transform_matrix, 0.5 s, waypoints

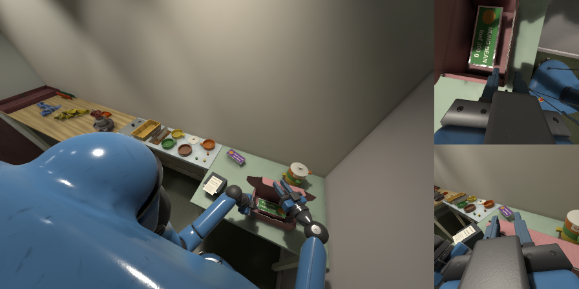R 550 27 286, 58 80 -14, 81 -59 -1, 30. L 440 66 109, 30 -47 -83, -94 -29 -17, 30. Base. Camera 92 50 919, 55 43 -72, 61 -79 0
right matrix: 0.085 0.811 0.579 0.550 0.106 -0.585 0.804 0.027 0.991 -0.007 -0.135 0.286; gripper: 0.030
left matrix: 0.158 -0.942 0.296 0.440 -0.837 -0.287 -0.466 0.066 0.524 -0.174 -0.834 0.109; gripper: 0.030
base: 0.000 0.000 0.000

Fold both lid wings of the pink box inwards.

right matrix: 0.048 0.937 0.346 0.625 0.591 -0.306 0.746 -0.074 0.805 0.169 -0.569 0.290
left matrix: 0.174 -0.946 0.274 0.490 -0.818 -0.294 -0.495 0.145 0.548 -0.138 -0.825 0.195
